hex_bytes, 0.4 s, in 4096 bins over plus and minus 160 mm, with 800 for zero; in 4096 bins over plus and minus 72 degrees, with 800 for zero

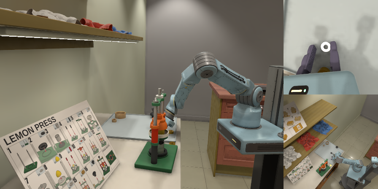R 103 475 1207, -54 82 -18, -30 1 95, 35. Base. Camera 495, 0 22 98, 100 -1 0

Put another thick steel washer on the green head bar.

7FF80080080080E7FFC66800800800
